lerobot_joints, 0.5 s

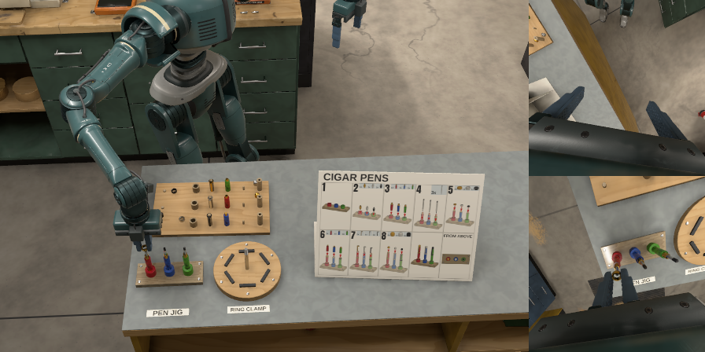R joints 87 85 -98 68 -86 80 -145, 370 -647 140, 0 0 -100, 80 60 0, 15. L joints 120 32 -101 87 -65 97 -126, 479 149 375, 0 0 -100, 0 100 0, 110. Torso joints 491. Base. Camera 1190 -1234 1441, -40 54 -74, 81 58 -1
{"right_j1.pos": 86.8, "right_j2.pos": 85.1, "right_j3.pos": -97.9, "right_j4.pos": 67.6, "right_j5.pos": -86.1, "right_j6.pos": 79.6, "right_j7.pos": -144.6, "right_grip.pos": 14, "left_j1.pos": 120.3, "left_j2.pos": 32.1, "left_j3.pos": -101.5, "left_j4.pos": 86.7, "left_j5.pos": -64.9, "left_j6.pos": 96.5, "left_j7.pos": -126.5, "left_grip.pos": 100, "t1.pos": 490.9, "forward.pos": 0.0, "left.pos": 0.0, "turn_left.pos": 0.0}

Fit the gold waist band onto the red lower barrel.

{"right_j1.pos": 82.5, "right_j2.pos": 83.8, "right_j3.pos": -99.6, "right_j4.pos": 66.0, "right_j5.pos": -83.8, "right_j6.pos": 74.1, "right_j7.pos": -145.3, "right_grip.pos": 11, "left_j1.pos": 120.3, "left_j2.pos": 32.1, "left_j3.pos": -101.5, "left_j4.pos": 86.7, "left_j5.pos": -64.9, "left_j6.pos": 96.5, "left_j7.pos": -126.5, "left_grip.pos": 100, "t1.pos": 490.9, "forward.pos": -0.1, "left.pos": 0.0, "turn_left.pos": 0.0}
